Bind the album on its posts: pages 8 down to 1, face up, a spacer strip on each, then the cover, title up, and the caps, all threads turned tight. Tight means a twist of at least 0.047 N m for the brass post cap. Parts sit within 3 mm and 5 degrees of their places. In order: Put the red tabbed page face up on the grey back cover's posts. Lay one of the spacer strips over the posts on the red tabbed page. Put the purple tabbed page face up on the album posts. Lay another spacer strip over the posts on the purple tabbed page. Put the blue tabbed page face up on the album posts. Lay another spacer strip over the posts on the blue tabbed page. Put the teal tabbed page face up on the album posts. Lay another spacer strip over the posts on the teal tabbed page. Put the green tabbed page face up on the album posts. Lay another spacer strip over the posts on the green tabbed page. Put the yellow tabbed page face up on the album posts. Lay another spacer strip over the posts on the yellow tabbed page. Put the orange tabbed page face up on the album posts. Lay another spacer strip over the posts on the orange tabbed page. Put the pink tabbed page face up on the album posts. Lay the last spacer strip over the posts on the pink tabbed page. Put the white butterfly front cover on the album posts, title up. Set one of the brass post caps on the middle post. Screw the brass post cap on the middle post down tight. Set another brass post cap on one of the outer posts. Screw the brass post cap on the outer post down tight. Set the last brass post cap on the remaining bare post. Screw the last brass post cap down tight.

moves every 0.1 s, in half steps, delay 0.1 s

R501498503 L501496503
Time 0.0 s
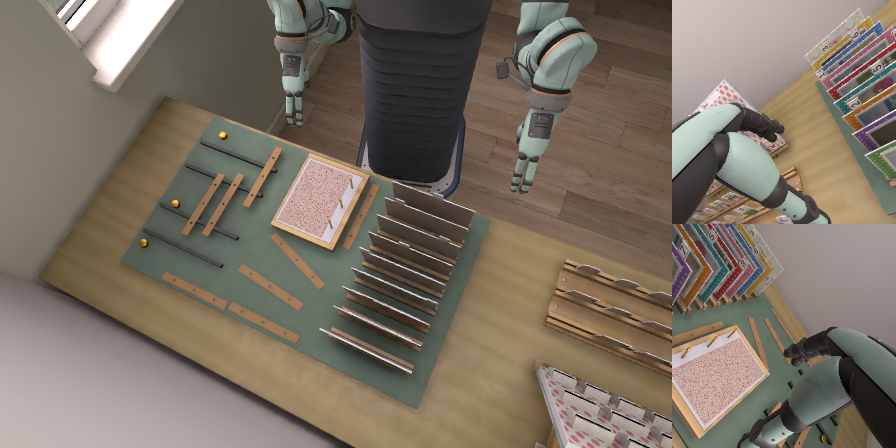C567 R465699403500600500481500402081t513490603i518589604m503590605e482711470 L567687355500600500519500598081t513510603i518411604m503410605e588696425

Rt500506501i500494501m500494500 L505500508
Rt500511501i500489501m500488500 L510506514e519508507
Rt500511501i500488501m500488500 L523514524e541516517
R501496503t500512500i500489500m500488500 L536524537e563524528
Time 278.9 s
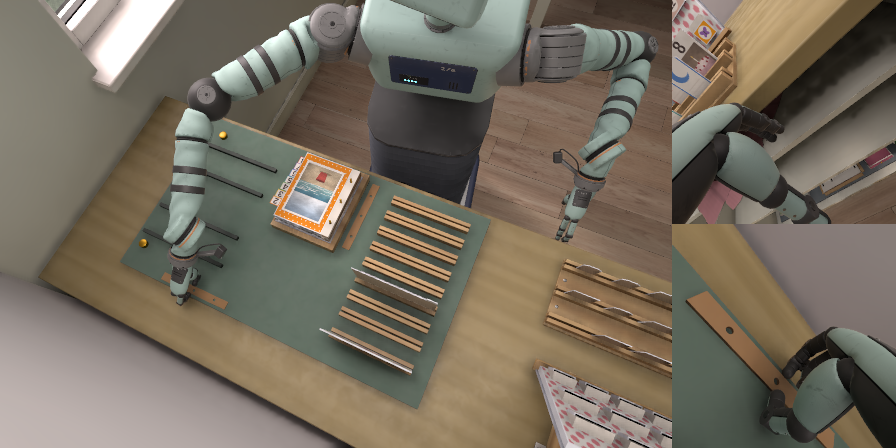C567 R388765320492600503457500410008t514525590i515553591m505537555e415695408 L618777363500600501527499596081t513510603i518411604m503410605e658730451

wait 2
R500500504
R501492506
R504482505500502500500
R514472509499508502500i500496499
R527466517500514500500
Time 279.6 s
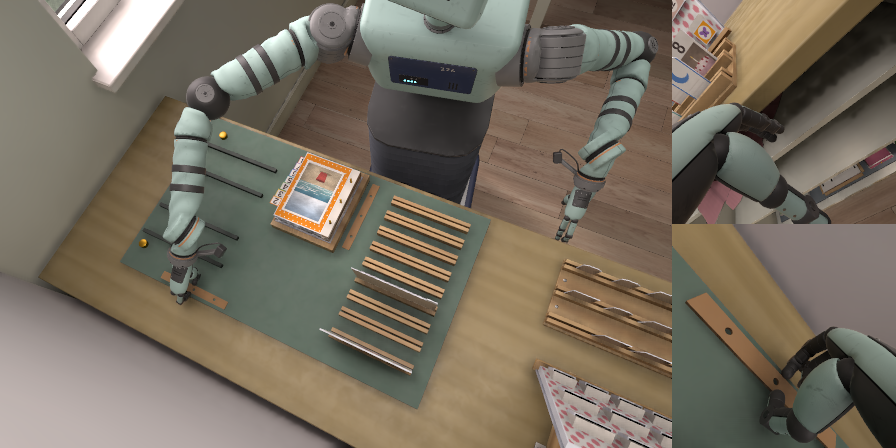C567 R388764321492600504457500410008t514525590i515553591m505537554e415694408 L618777363500600501527499596081t513510603i518411604m503410605e658730451

R547466527498522499500
R560468536498528499500
R570470539498534499500
R575474543498538499500
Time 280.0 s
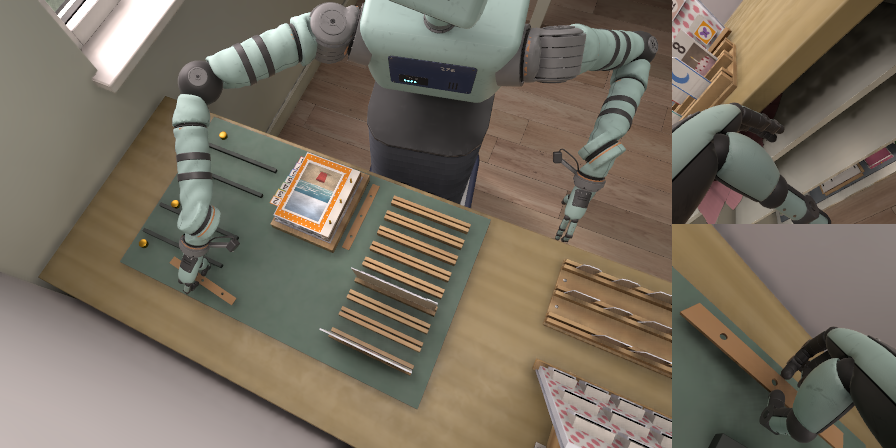C567 R397757326493600503443499418008t514525590i515553591m505537554e413686413 L618777363500600501526499596081t513510603i518411604m503410605e658730451

R578474545498538499500
R581474544499538497500
R579474543499540497500
R578476545499540497500
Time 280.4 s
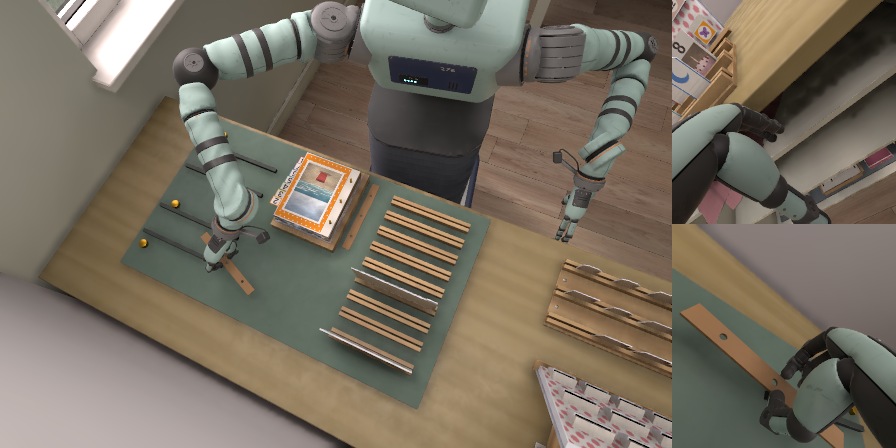C567 R414752335494600503422497437008t514525590i515553591m505537554e413680415 L618777363500600501526499596081t513510603i518411604m503410605e658730451

R580478546499538497500
R580480546500538500500
R578482545500540500500
R578484545499540497500
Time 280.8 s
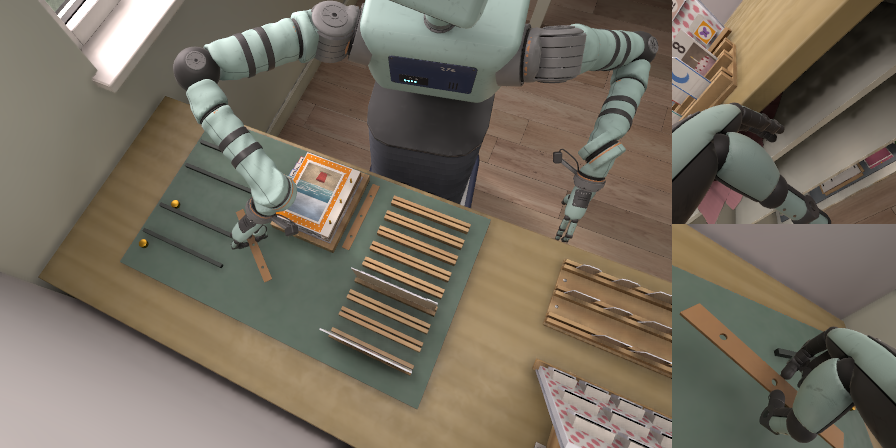C567 R431747345496600502407497463008t514525590i515553591m505537554e416676411 L618777363500600501526499596081t513510603i518411604m503410605e658730451

R580486546499540497500
R580488546501538498500
R578488545501538498500
R581488544499540497500
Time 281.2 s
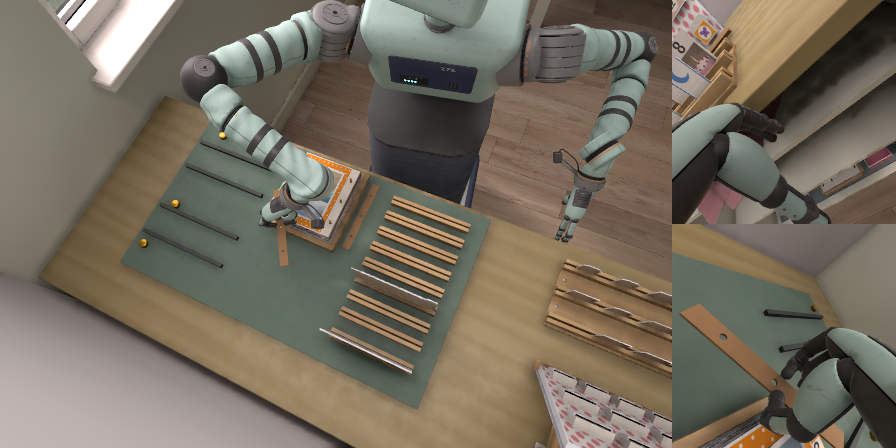C567 R448745354497600500400497491008t514525590i515553591m505537554e422674402 L618777363500600501527499596081t513510603i518411604m503410605e658730451

R580488546499540497500e543494454
R580488546499538497500e545498455
R575490543499538497500e543508458
R569494541501536498500e541510462
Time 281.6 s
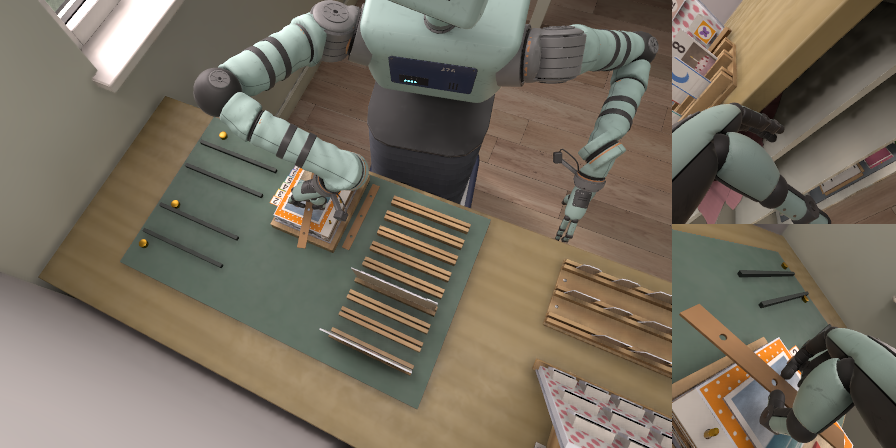C567 R465742363498600499402499521008t514525590i515553591m505537554e430673393 L618777363500600501527499596081t513510603i518411604m503410605e658730451

R555500532501528498500e531514470
R542504524501520498500
R524504515501512498500
R509504508
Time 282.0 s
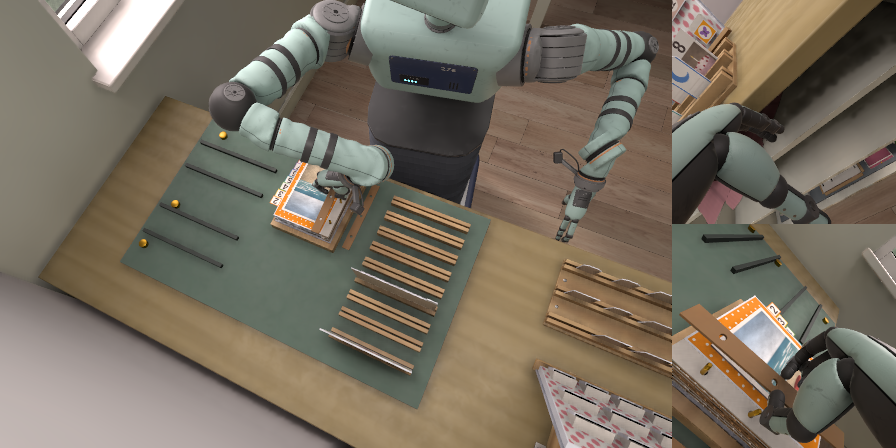C567 R478742370498600498409499541008t514525590i515553591m505537554e437675386 L618777363500600501527499596081t513510603i518411604m503410605e658730451

R502502504i501496498
R501500503501500498500
hold
hold
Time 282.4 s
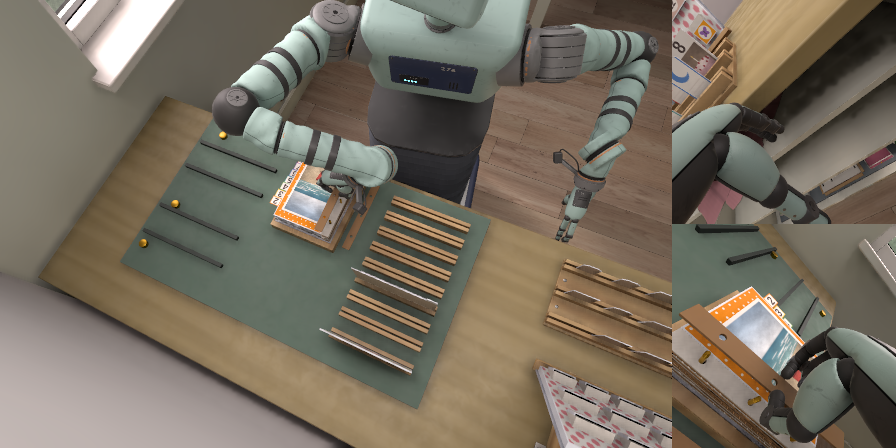C567 R479743371499600499410499543008t514525590i515553591m505537554e438677385 L618777363500600501527499596081t513510603i518411604m503410605e658730451

hold
hold
R497496501
hold
R497498501
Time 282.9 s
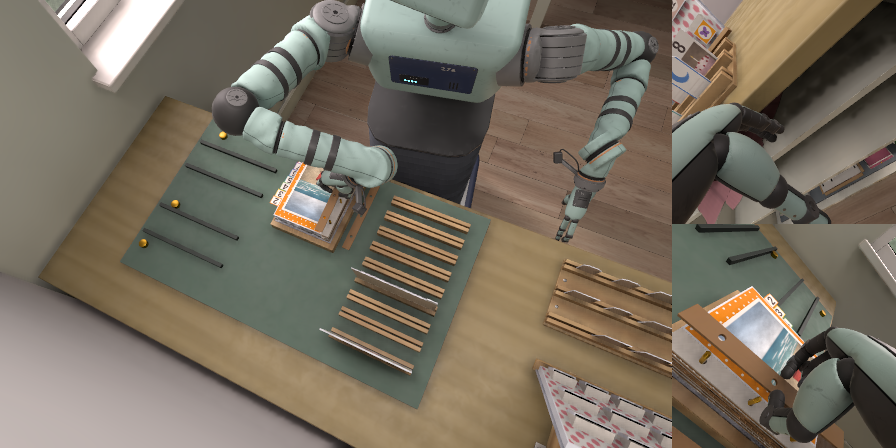C567 R479743371499600499410499543008t514525590i515553591m505537554e438677386 L618777363500600501526499596081t513510603i518411604m503410605e658730451

hold
hold
hold
R503500502497500501500
R509504501495500504500
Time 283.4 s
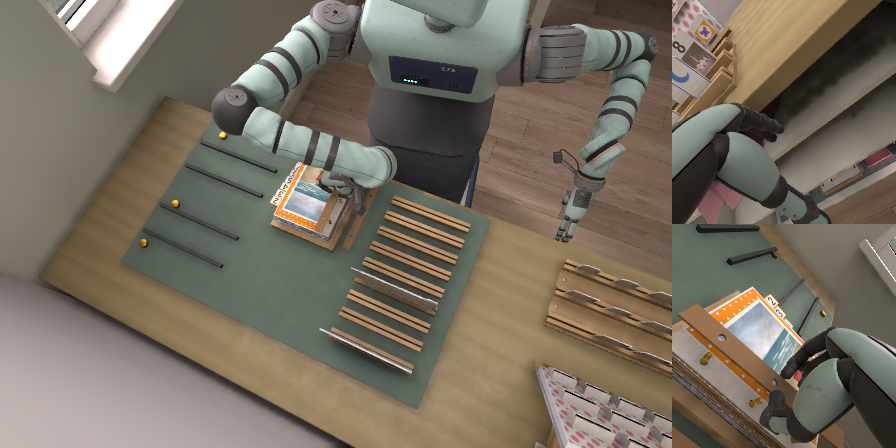C567 R479743371499600499410499543008t514525590i515553591m505537554e437677386 L618777363500600501527499596081t513510603i518411604m503410605e658730451

R513508499494502506500
R515510498493502503500
R510508499
R502506501499500502500
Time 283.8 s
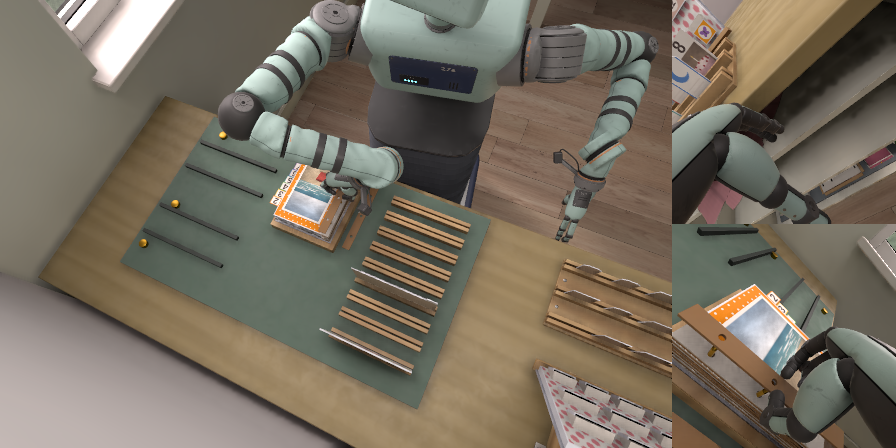C567 R481745370496600495410499544008t514525590i515553591m505537554e440678383 L618777363500600501526499596081t513510603i518411604m503410605e658730451

R499506502
R499504502
R499504502
hold
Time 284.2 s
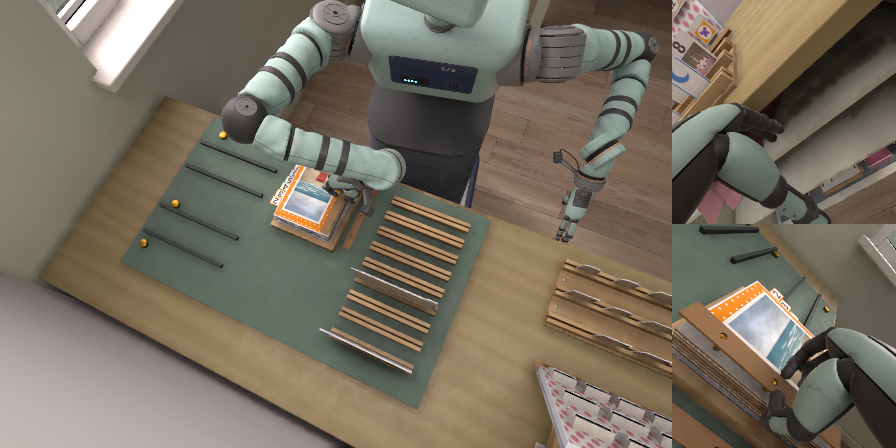C567 R482747370495600495410498544008t514525590i515553591m505537554e441680382 L618777363500600501527499596081t513510603i518411604m503410605e658730451

hold
hold
R498500503
hold
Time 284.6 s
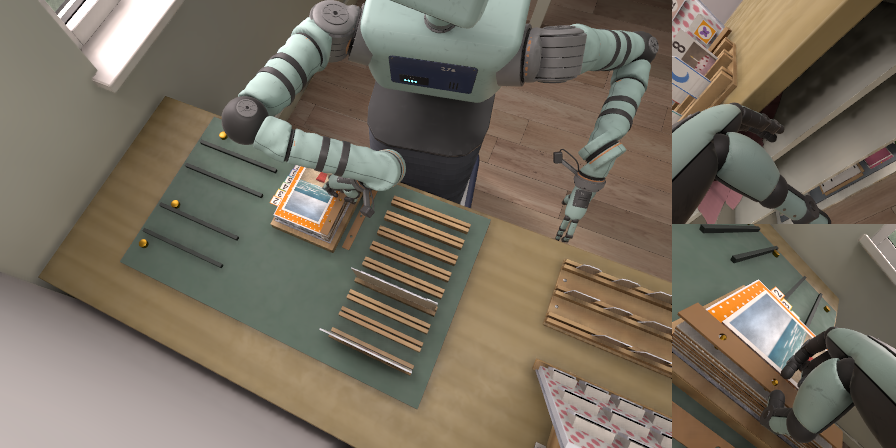C567 R482747370495600495410498544008t514525590i515553591m505537554e441680382 L618777363500600501527499596081t513510603i518411604m503410605e658730451

R501502503
R501506503
R499508502
R499508502
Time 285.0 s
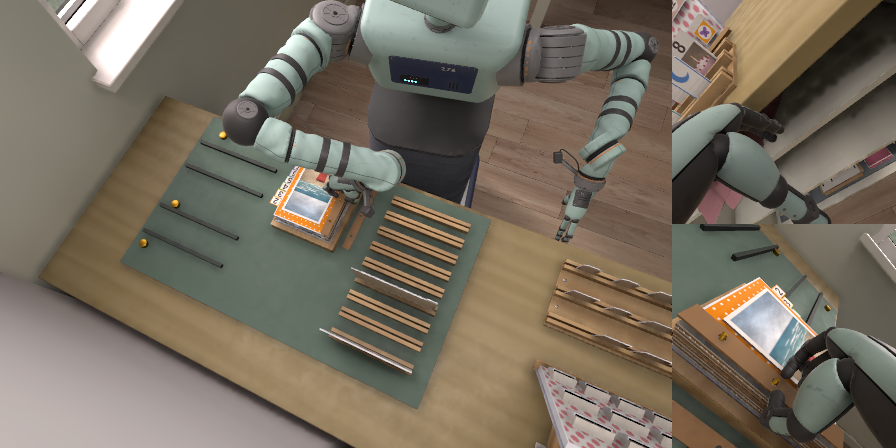C567 R482749370495600495410498544008t514525590i515553591m505537554e442681382 L618777363500600501527499596081t513510603i518411604m503410605e658730451

hold
R498502503
hold
hold
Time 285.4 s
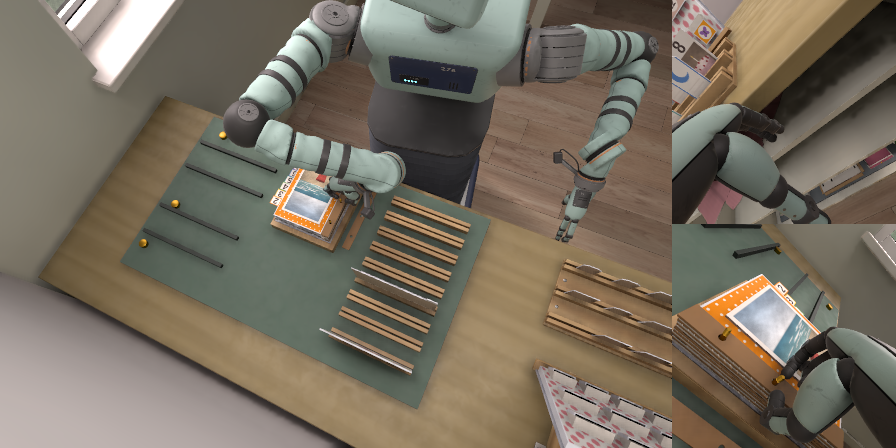C567 R482750370495600495410498544008t514525590i515553591m505537554e442682382 L618777363500600501527499596081t513510603i518411604m503410605e658730451

hold
Rt500501500i500498499
Rt501500500i500499500
Rt500499500i500501500
Rt500498500i500502500
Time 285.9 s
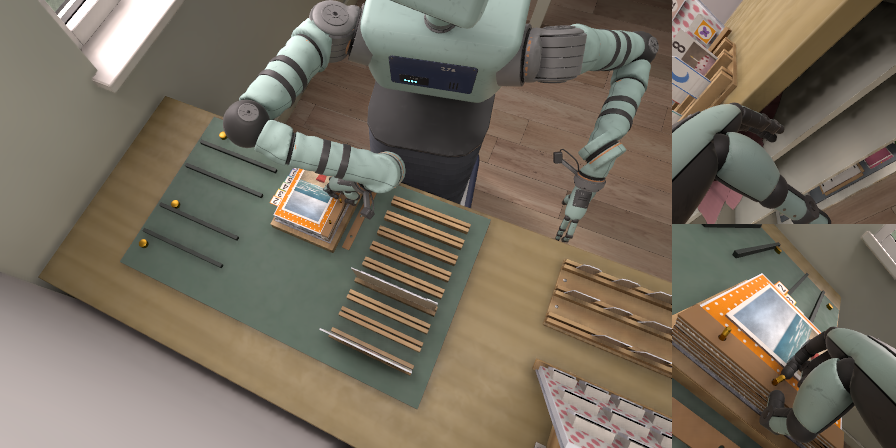C567 R482750370495600495410498544008t515524590i515553591m505537554e442682382 L618777363500600501526499596081t513510603i518411604m503410605e658730451

Rt499497500i500503500
Rt499495500i499506500m500499504
Rm500499506
Rm500499506
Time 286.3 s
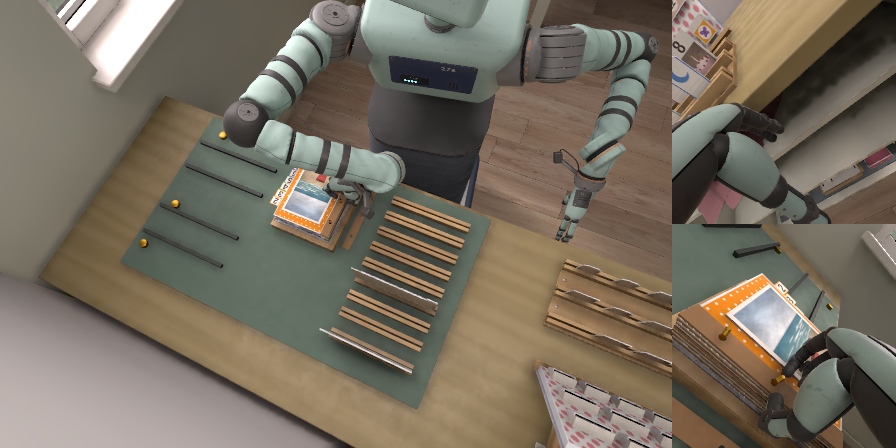C567 R482750370495600495410498544013t514521590i515556591m505537555e442682382 L618777363500600501527499596081t513510603i518411604m503410605e658730451

Rm500500504
hold
hold
R499498502
R499494502
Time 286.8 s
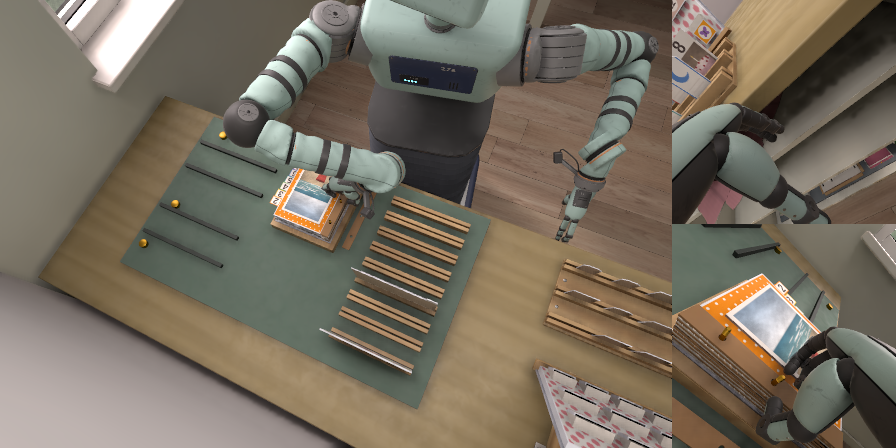C567 R482750370495600495410498544016t514519590i514559591m505536561e442682382 L618777363500600501527499596081t513510603i518411604m503410605e658730451

R499488502
R499476502
R501464503m500500501
R501464503
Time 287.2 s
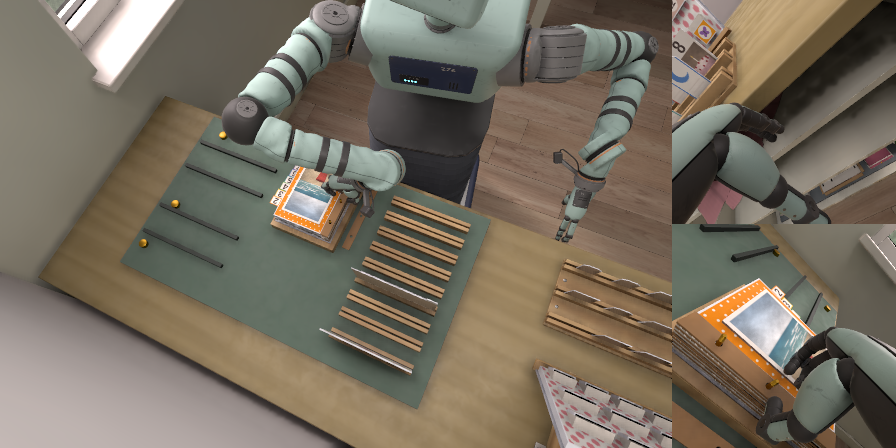C567 R482747370495600495410498544016t514519590i514559591m505536561e441680382 L618777363500600501527499596081t513510603i518411604m503410605e658730451

R499472502
R498482503
R498492503
R499496502
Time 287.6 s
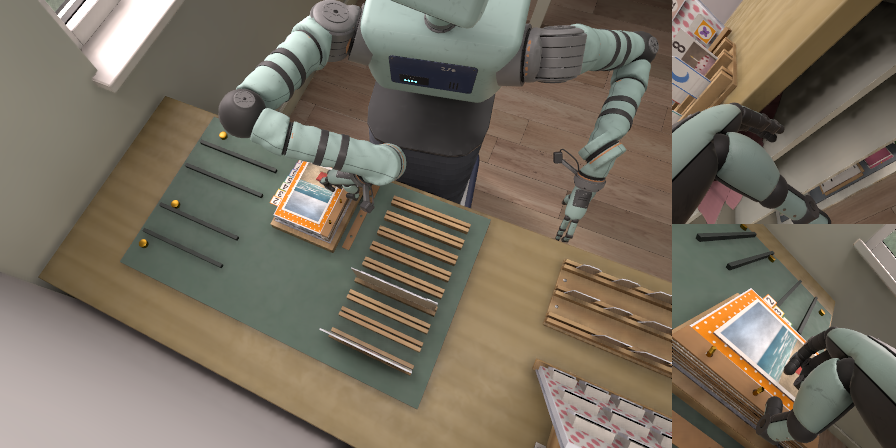C567 R482742370495600495410498544016t514519590i514559591m505536562e441676383 L618777363500600501526499596081t513510603i518411604m503410605e658730451

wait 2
Rt500500501i500501502m500500501
Rt501495507i500507509m499501510
Rt501485513i501518513m499509527
Rt501476512i502524510m498533539
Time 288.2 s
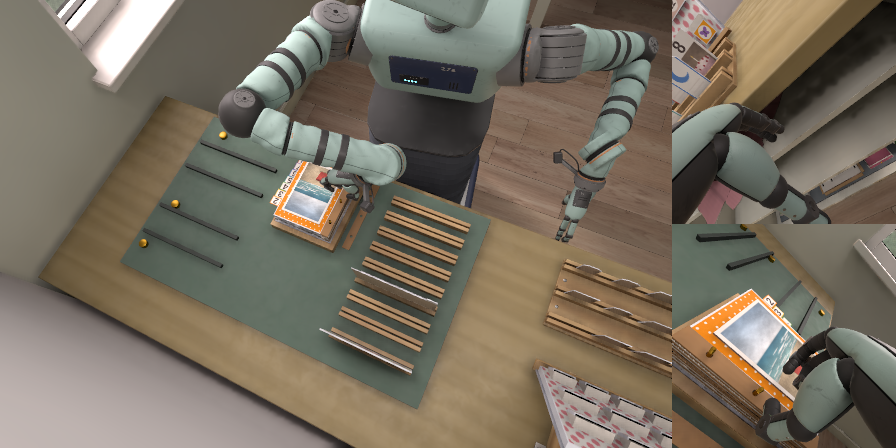C567 R482742370495600495410498544021t514516594i514564598m505536568e441676383 L618777363500600501527499596081t513510603i518411604m503410605e658730451

Rt501476506i504519504m499550531
Rt498484501i502509501m499544516
Ri502505499m500523502
Rm500510499
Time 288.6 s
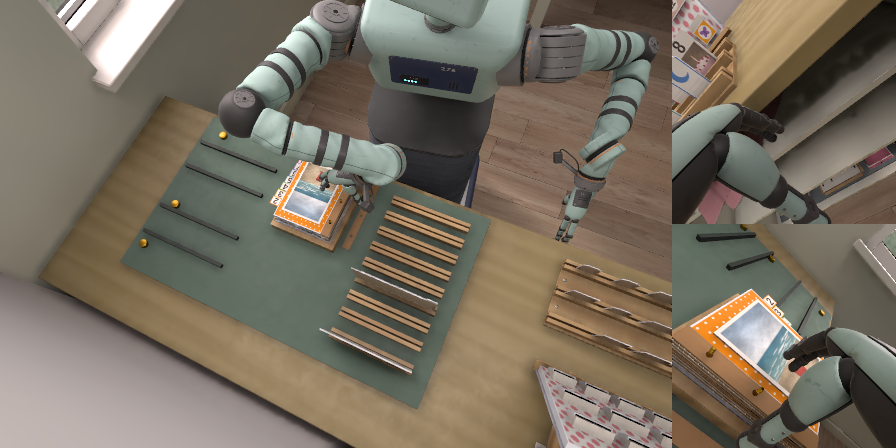C567 R482742370495600495410498544081t514490604i517587605m503584606e441676383 L618777363500600501527499596081t513510603i518411604m503410605e658730451

hold
R501496498t500506501i500492501m500494500
R504492490500496500500t500511501i500485501m500487500
R508484479500488500500t500515501i500485501m500487500
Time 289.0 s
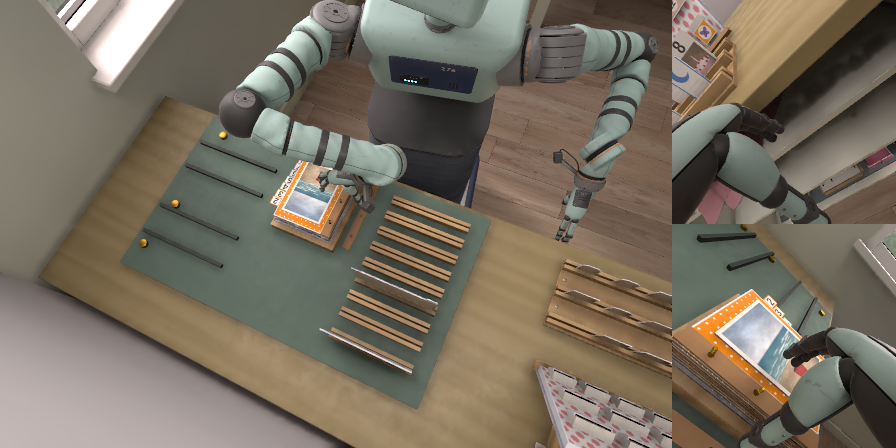C567 R482742369495600495410498544079t513493604i517584605m504585605e442675383 L618777363500600501527499596081t513510603i518411604m503410605e658730451

R516474463500480500500t500513500i500487500m500488500
R525464449500472500500t500512500i500488500m500488500
R531458437500466500500t500513500i500488500m500488500
R532454430500464500500t500513500i500488500m500488500e546466491
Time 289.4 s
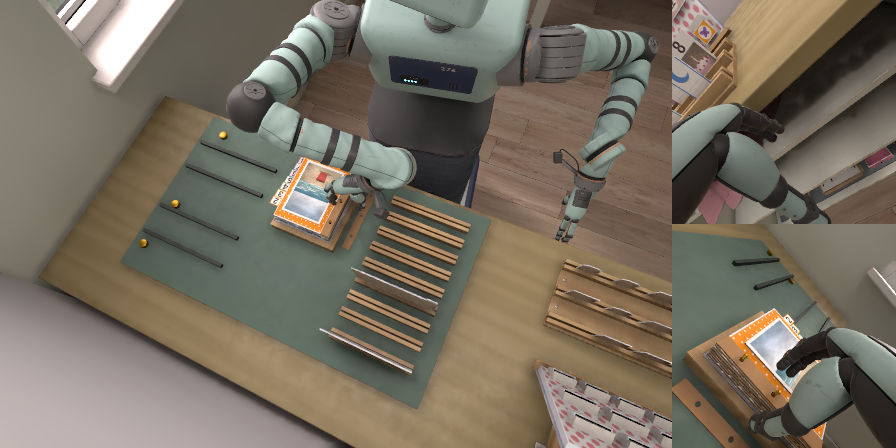C567 R487736360496600495404498527046t513509605i517567605m504569605e448669382 L618777363500600501526499596081t513510603i518411604m503410605e658730451

R531454428502462501500t500511500i500495500m500489500
R531456432500460500500t500503500i500495500m500495500
R528460437500460500500t500503500i500498500m500496500
R525468445500462500500m500499500
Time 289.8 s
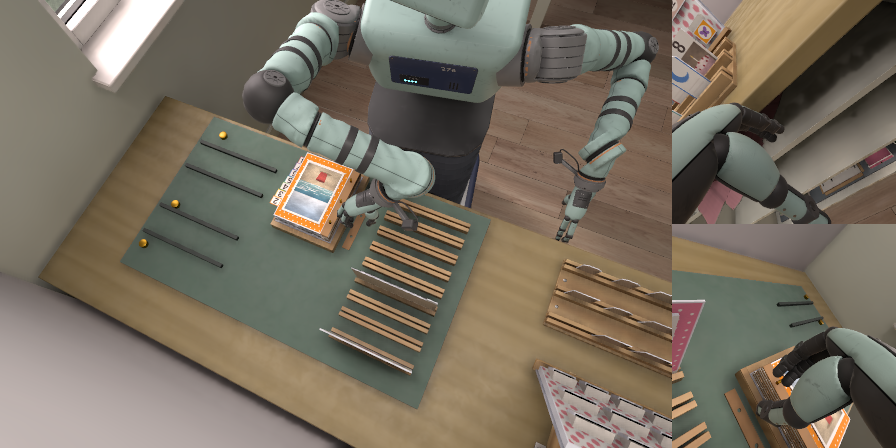C567 R494727344497600495400497499026t513519605i517558605m504558605e457661381 L618777363500600501527499596081t513510603i518411604m503410605e658730451

R521476452500462500500t500506499i500496499m500498500
R519480458500460500500t500501500i500499500m500499500
R516482463500460500500t500501500
R515484465500462500500i500502500
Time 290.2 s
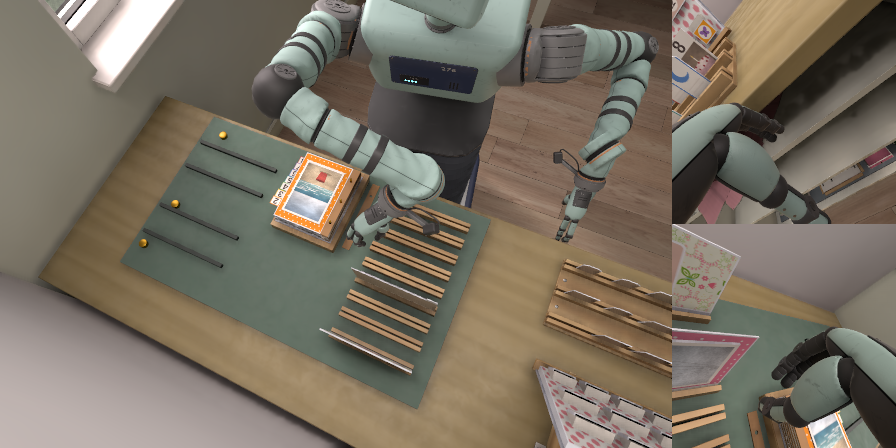C567 R499722333498600496405497469021t513523604i517555605m504556605e462658380 L618777363500600501526499596081t513510603i518411604m503410605e658730451

R515484465500462500500i500501500
R517484466500460500500
R515484465500460500500
R515484465501462498500
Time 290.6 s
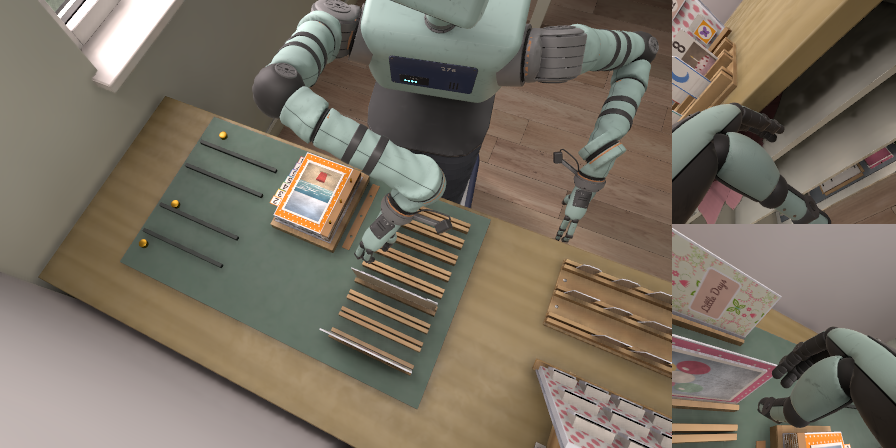C567 R503719325498600497418497443022t513522605i517557605m504556605e463657380 L618777363500600501527499596081t513510603i518411604m503410605e658730451

R515484465501462498500e493518493
R517486466500462500500
R515484465500462500500
R513486468500464500500
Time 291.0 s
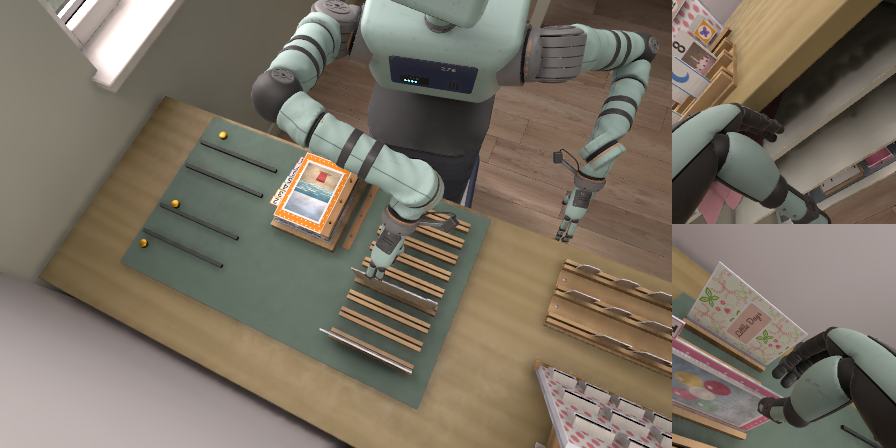C567 R507716316499600498438498421022t513522605i517557605m504556605e462660380 L618777363500600501527499596081t513510603i518411604m503410605e658730451

R512488474500470500500
R509488482500478500500
R505492489500486500500
R503494495500492500500
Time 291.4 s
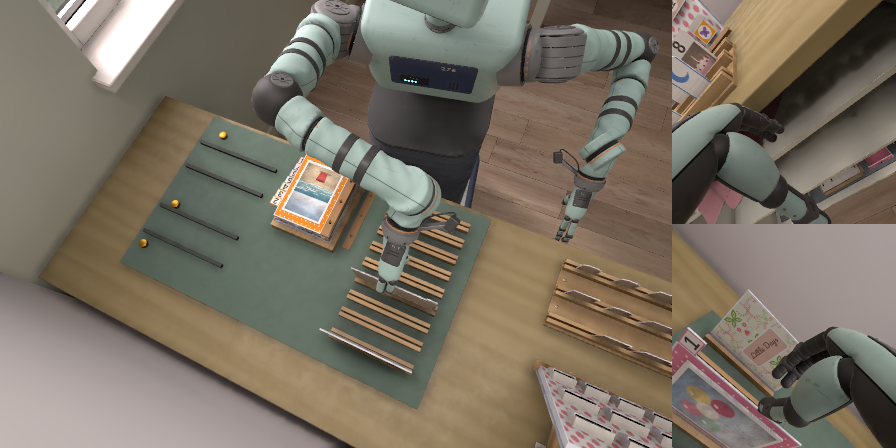C567 R510714310499600498456498410022t513522605i517557605m504556605e461662379 L618777363500600501527499596081t513510603i518411604m503410605e658730451

R500496500
hold
hold
hold
R498504503t500501500
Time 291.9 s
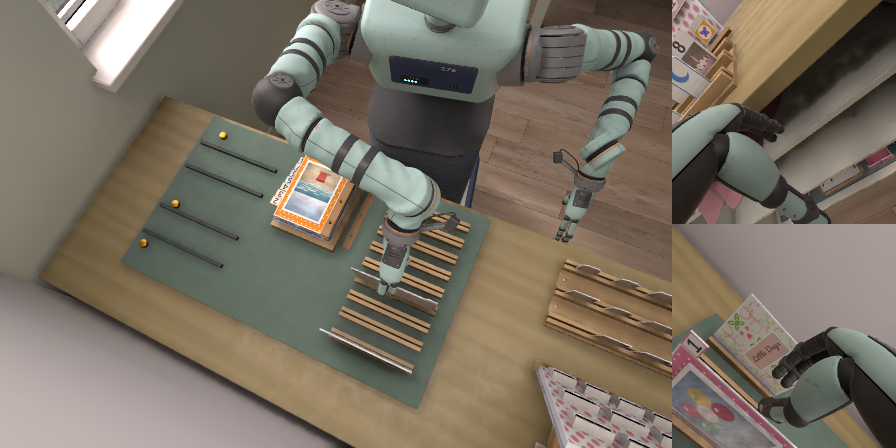C567 R510714310499600498458498409022t513522605i517557605m504556605e461662379 L618777363500600501526499596081t513510603i518411604m503410605e658730451

R498514503t500506499i500497500m500499500
R500526504t500502500i500498500m500498500
R500536504t500502500i500499500m500499500
R498542506t500505499i500497499m500498499
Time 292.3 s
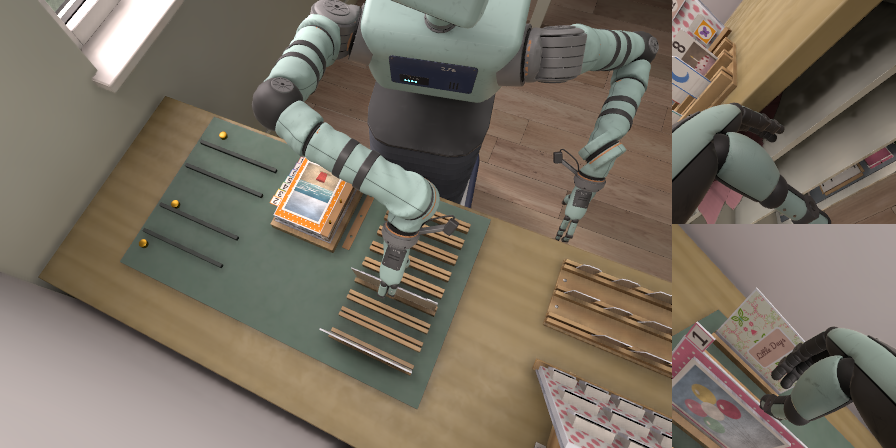C567 R510719310499600498458498410017t513525604i517555605m504555605e461664378 L618777363500600501526499596081t513510603i518411604m503410605e658730451

R500542507501502498500t500499500i500499500m500499500
R500538507
R500534507
R501522506
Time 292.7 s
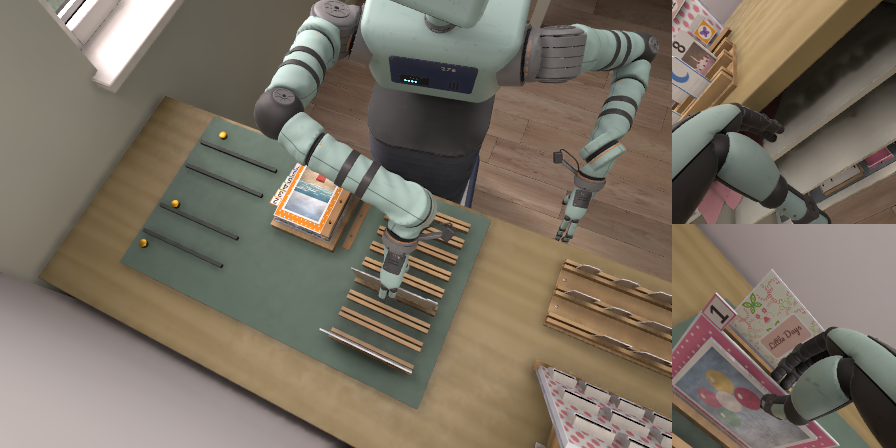C567 R510728311499600499457499410016t513525604i517554605m504554605e461668377 L618777363500600501527499596081t513510603i518411604m503410605e658730451

R500512504
hold
hold
hold
